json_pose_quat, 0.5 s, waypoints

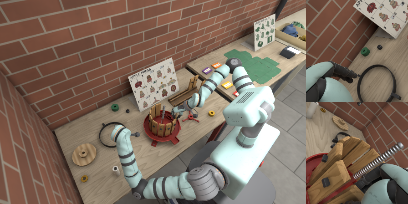R 431 -44 179, 1 4 -100, 79 61 3, 7, tips 13 28 104, 18 47 105, 4 48 105. L 524 318 242, 0 0 -100, -96 30 0, 81, tips 13 10 103, 18 -89 104, 3 -90 105. Base. Camera 79 527 1092, 46 -46 -76, -68 -73 3
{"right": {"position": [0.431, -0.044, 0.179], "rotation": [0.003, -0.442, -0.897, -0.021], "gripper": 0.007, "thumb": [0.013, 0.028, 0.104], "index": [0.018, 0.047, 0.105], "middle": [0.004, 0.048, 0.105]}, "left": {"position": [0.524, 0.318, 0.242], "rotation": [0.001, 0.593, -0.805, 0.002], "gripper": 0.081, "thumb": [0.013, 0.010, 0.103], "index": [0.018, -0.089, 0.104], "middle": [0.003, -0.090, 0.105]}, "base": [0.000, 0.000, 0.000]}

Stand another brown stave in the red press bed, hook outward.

{"right": {"position": [0.431, -0.044, 0.178], "gripper": 0.013, "thumb": [0.013, 0.025, 0.104], "index": [0.018, 0.051, 0.106], "middle": [0.004, 0.051, 0.106]}, "left": {"position": [0.524, 0.319, 0.242], "rotation": [0.002, 0.593, -0.805, 0.002]}}
